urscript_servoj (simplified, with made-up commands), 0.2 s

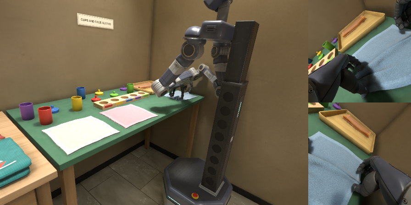R joints 31 -20 -1 131 20 -79 -28, 331 -262 42, 1 4 -100, 100 1 1, 41, tips 15 19 125, 21 75 125, 4 74 125, -13 75 122, -28 77 109. L joints 6 35 -97 110 -4 -105 93, 299 -58 27, 2 -5 -100, -100 0 -2, 77, tips 15 -2 126, 21 -93 127, 4 -95 127, -12 -90 123, -29 -93 107. Torso joints 576. Base. Camera -379 1089 417, 59 -74 -33, -77 -64 7
right: servoj([0.5395, -0.3420, -0.0194, 2.2811, 0.3430, -1.3739, -0.4853])
right: rq_move(147)
right: set_thumb([0.015, 0.019, 0.125])
right: set_index([0.021, 0.075, 0.125])
right: set_middle([0.004, 0.074, 0.125])
right: set_ring([-0.013, 0.075, 0.122])
right: set_little([-0.028, 0.077, 0.109])
left: servoj([0.1036, 0.6097, -1.7000, 1.9231, -0.0640, -1.8303, 1.6253])
left: rq_move(52)
left: set_thumb([0.015, -0.002, 0.126])
left: set_index([0.021, -0.093, 0.127])
left: set_middle([0.004, -0.095, 0.127])
left: set_ring([-0.012, -0.090, 0.123])
left: set_little([-0.029, -0.093, 0.107])
set_torso([0.576])
set_base([0.000, 0.000, 0.0000])

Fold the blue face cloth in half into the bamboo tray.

right: servoj([0.5391, -0.3312, -0.0181, 2.2903, 0.3426, -1.3938, -0.4782])
right: rq_move(106)
right: set_thumb([0.015, 0.012, 0.124])
right: set_index([0.021, 0.082, 0.125])
right: set_middle([0.004, 0.082, 0.125])
right: set_ring([-0.013, 0.083, 0.122])
right: set_little([-0.027, 0.083, 0.109])
left: servoj([0.0747, 0.6218, -1.6537, 1.9496, -0.0487, -1.8700, 1.6062])
left: rq_move(0)
left: set_thumb([0.015, 0.012, 0.123])
left: set_index([0.021, -0.105, 0.125])
left: set_middle([0.004, -0.106, 0.126])
left: set_ring([-0.012, -0.104, 0.121])
left: set_little([-0.028, -0.102, 0.103])
